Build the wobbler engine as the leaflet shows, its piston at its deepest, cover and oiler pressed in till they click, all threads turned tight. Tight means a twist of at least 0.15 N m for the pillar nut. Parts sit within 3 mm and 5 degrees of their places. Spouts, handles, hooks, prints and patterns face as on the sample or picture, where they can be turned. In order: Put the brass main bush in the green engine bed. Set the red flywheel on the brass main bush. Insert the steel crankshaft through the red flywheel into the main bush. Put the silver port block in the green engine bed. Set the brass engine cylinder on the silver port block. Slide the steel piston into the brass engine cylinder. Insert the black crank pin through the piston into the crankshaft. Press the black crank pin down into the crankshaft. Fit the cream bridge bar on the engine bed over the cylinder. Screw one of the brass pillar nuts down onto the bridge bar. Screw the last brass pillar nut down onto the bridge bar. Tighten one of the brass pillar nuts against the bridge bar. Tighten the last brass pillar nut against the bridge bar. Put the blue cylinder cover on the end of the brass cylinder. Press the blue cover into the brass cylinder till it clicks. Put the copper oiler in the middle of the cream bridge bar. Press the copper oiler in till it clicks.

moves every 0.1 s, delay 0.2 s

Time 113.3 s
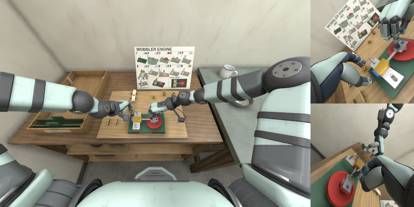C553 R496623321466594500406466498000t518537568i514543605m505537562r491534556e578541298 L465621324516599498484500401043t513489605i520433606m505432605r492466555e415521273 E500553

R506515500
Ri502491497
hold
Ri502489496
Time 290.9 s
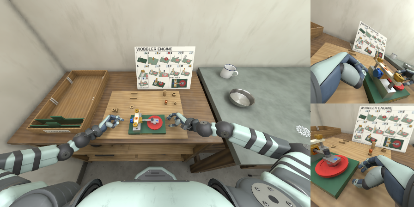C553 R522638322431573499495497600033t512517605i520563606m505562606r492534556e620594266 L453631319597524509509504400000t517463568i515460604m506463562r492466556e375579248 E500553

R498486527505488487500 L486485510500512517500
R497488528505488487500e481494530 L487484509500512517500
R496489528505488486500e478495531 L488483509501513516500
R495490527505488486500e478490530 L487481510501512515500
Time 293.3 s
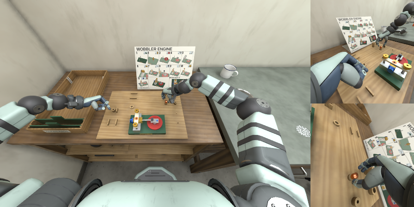C553 R519634361499600500435499576032t512517605i520561606m505561606r492534556e588581302 L438616328567570476467499406000t517463568i515460604m506463562r492466556e376569250 E500553

R501503499t500499500i500501500m501500500r500500501
hold
Ri500501500
Rt500502500i500497500m500497500
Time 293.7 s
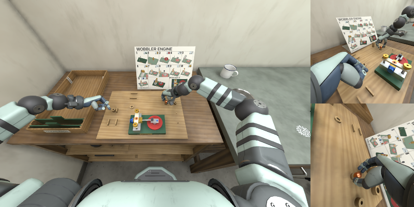C553 R518639361500600500434500576024t513521604i520557605m505558605r492534555e588582302 L438616328567570476467499406000t517463568i515460604m506463562r492466556e376569250 E500553

Rt500504500i500496500m500495500
Ri500496500
Rt500503500i500496500m500495500
Rt500503500i500496500m500495500
Ri500496500m500495500
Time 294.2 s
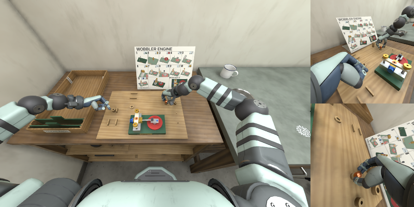C553 R519638361500600500435500576019t513523604i520555605m506555605r492534556e588582302 L438616328567570476467499406000t517463568i515460604m506463562r492466556e376569250 E500553

Rt499498500i500495500m500495500
Ri500495500m499500500
Rt500503500i500500499m499499500
Rt501509498i500500499m500498498r500500499
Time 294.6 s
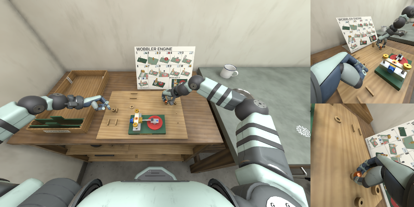C553 R519638361500600500435500576014t513524604i520551605m506550606r492534556e588582302 L438616328567570476467499406000t517463568i515460604m506463562r492466556e376569250 E500553

Rr500500497
Rt501505499m500498499
Rt500505499i499498499m499497499
Rr500500498
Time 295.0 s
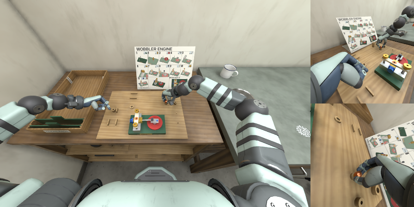C553 R519638361500600500435500576013t513525604i520551605m506550605r492534554e588582302 L438616328567570476467499406000t517463568i515460604m506463562r492466556e376569250 E500553

Rr500500498
Rm500497499r500500498
hold
hold
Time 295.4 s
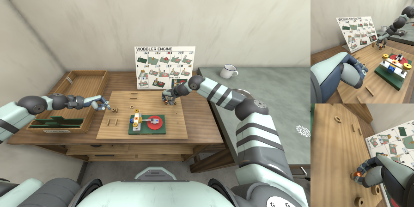C553 R519639361500600500435500576013t513525604i520551605m505550605r492534551e588582302 L438616328567570476467499406000t517463568i515460604m506463562r492466556e376569250 E500553

Rr500501499
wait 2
R501496499
R500491498
R496482495500498500500e497495502
R492475491500495500500
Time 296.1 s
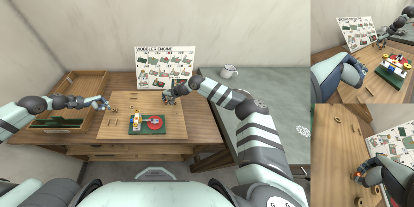C553 R519638361500600500435500576013t513525604i520551605m505550605r492535550e588582302 L438616328567570476467499406000t517463568i515460604m506463562r492466556e376569250 E500553

R483472482500493500500
R474471475500491500500
R469474470500490500500
R468476468500489500500
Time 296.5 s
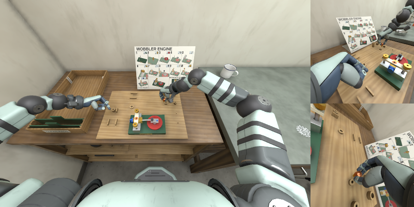C553 R513627356500600500429500570013t513525604i520551605m505550605r492535550e587577302 L438616328567570476467499406000t517463568i515460604m506463562r492466556e376569249 E500553

R467480467500489500500e483492507
R466482467500490501500e482495507
R466484466500490501500e479493507
R466485466500490500500e476491507
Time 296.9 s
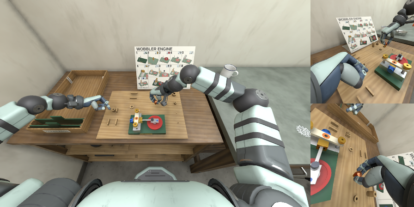C553 R501619344501600501420500560013t513525604i520551605m505550605r492535550e582572305 L438616328567570476467499406000t517463568i515460604m506463562r492466556e376569250 E500553

R465488465500489500500
R466492466500489500500
R469499470500489500500
R476506475500490501500
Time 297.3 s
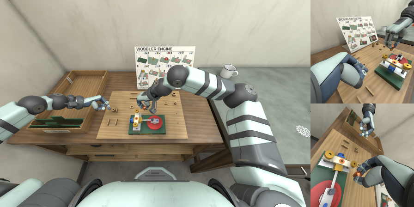C553 R484613328500600501411500545013t513525604i520551605m505550605r492535550e572569308 L438616328567570476467499406000t517463568i515460604m506463562r492466556e376569250 E500553

R486510485500493501500
R496510494500496500500
R501506498
hold
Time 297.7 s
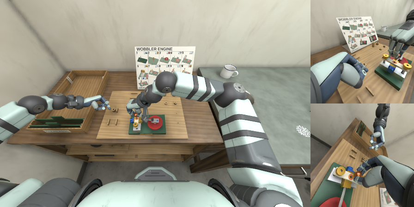C553 R475616319500600501406500533013t513525604i520551605m505550605r492535550e564569309 L438616328567570476467499406000t517463568i515460604m506463562r492466556e376569250 E500553

R501500499
hold
hold
R501501499501500500500
R502503499
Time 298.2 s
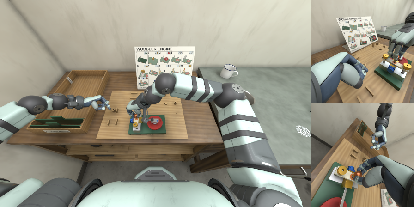C553 R475617319500600501405500532013t513525604i520551605m505550605r492535550e564570309 L438616328567570476467499406000t517463568i515460604m506463562r492466556e376569250 E500553

hold
hold
R501499499
hold
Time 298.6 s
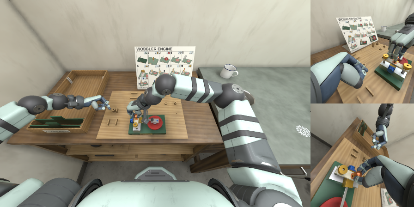C553 R475618319500600502405500532013t513525604i520551605m505550605r492535550e564570309 L438616328567570476467499406000t517463568i515460604m506463562r492466556e376569250 E500553

R501500499
R501502499501500500500e498504500
R501504499e498506501
R501504499e498505501 Le499499501
R501503499e499502500
R502504499e498502500
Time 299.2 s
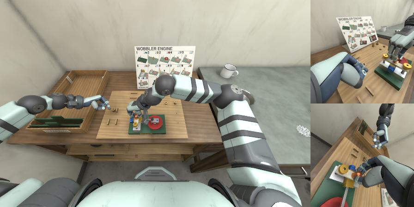C553 R475620320500600502405500532013t513525604i520551605m505550605r492535550e564572309 L438616328567570476467499406000t517463568i515460604m506463562r492466556e376570250 E500553

Re499500500
R501500499t499506498i500498500r500501499
Ri500499500
Rt499505499m500498499
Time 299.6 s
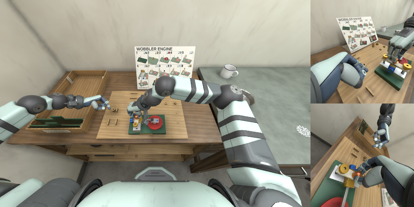C553 R475620320501600502405500532012t513525604i520551605m505549605r492535550e564571309 L438616328567570476467499406000t517463568i515460604m506463562r492466556e376569250 E500553

Rt500501500i500499500m500499500r500499500
Rt500499500i500500499m500500499r500499501
Ri500501500m500501500
Rt500499500m500501500
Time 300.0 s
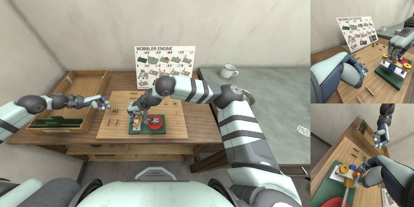C553 R475620320500600502405500532013t513525604i520551605m505550605r492535549e564571309 L438616328567570476467499406000t517463568i515460604m506463562r492466556e376569250 E500553

Ri500502500m500502500
Rt500497500i500503500m500503500
Rt500494500i500507500m500509500r500500502
Rr500499503
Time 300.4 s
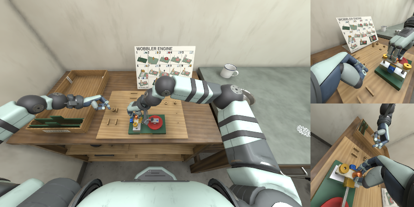C553 R475620320501600502405500533016t513523604i520552605m505551605r492535550e564571309 L438616328567570476467499406000t517463568i515460604m506463562r492466556e376569250 E500553

Rt500497500i500505500m500506500r500499504
Rr500499503
Rr500500503
hold
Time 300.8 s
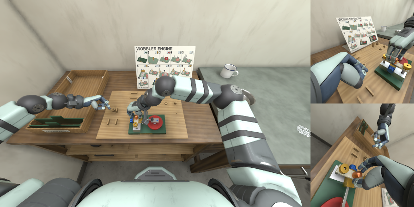C553 R475620320501600502405500533029t512518604i520559605m505560605r492534553e564572309 L438616328567570476467499406000t517463568i515460604m506463562r492466556e376569250 E500553

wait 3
R501498499
R501494499
R501489499501498502500
R502488499501494506500
R503491499501489510500
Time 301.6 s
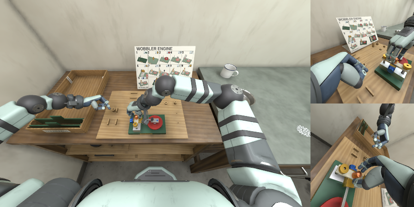C553 R475620320501600502405500532030t512518604i520560605m505560605r492534556e564571309 L438616328567570476467499406000t517463568i515460604m506463562r492466556e376569250 E500553

R504493500502487512500
R504495500502487513500e521523495
R504495500501487513500
R503495500501488512500
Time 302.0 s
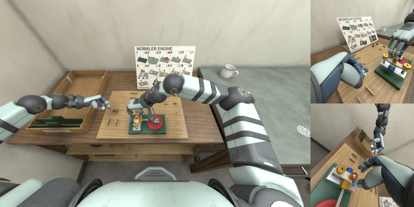C553 R475615320490599503403490521030t512518604i520560605m505560605r492534556e571574308 L438616328567570476467499406000t517463568i515460604m506463562r492466556e376569250 E500553

R502496499502490510500
R502498499501493507500
R502498499500496504500
hold
